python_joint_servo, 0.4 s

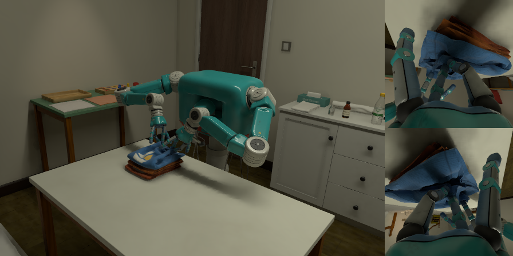R joints 62 50 -60 134 64 -71 -9, 362 -71 92, 22 46 -86, -26 88 41, 0, tips 0 -8 126, 81 0 120, 0 6 128, -76 0 121. L joints 54 37 -51 128 -121 80 162, 370 31 89, 20 -50 -84, 32 85 -42, 0, tips 0 5 125, 76 0 122, 0 -7 128, -76 0 122. Torso joints 373. Base. Camera 1292 971 655, -70 -63 -33, -68 73 3
right.servo_j([1.080, 0.878, -1.041, 2.335, 1.111, -1.244, -0.165])
right.gripper.move(0.000)
right.move_thumb(0.000, -0.008, 0.126)
right.move_index(0.081, 0.000, 0.120)
right.move_middle(0.000, 0.006, 0.128)
right.move_ring(-0.076, 0.000, 0.121)
left.servo_j([0.949, 0.652, -0.892, 2.238, -2.110, 1.403, 2.836])
left.gripper.move(0.000)
left.move_thumb(0.000, 0.005, 0.125)
left.move_index(0.076, 0.000, 0.122)
left.move_middle(0.000, -0.007, 0.128)
left.move_ring(-0.076, 0.000, 0.122)
torso.move(0.373)
base.move(0.000, 0.000, 0.000)

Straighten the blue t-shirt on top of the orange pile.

right.servo_j([1.054, 0.917, -1.010, 2.347, 1.144, -1.191, -0.205])
right.move_thumb(0.000, 0.015, 0.112)
right.move_index(0.085, 0.000, 0.117)
right.move_middle(0.000, -0.027, 0.107)
right.move_ring(-0.076, 0.000, 0.122)
left.servo_j([0.937, 0.669, -0.864, 2.245, -2.078, 1.378, 2.814])
left.move_thumb(0.000, -0.016, 0.111)
left.move_middle(0.000, 0.026, 0.106)
left.move_ring(-0.075, 0.000, 0.122)
